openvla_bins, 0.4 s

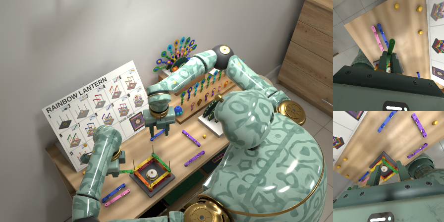R -27 84 1238, 0 66 75, 98 -13 12, 44. L -186 222 1182, 0 65 76, -9 -76 65, 11. Base. Camera 1166, 0 -65 -76

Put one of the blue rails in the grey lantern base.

125 117 154 129 165 170 102 150 108 114 126 166 173 0 128 128 128
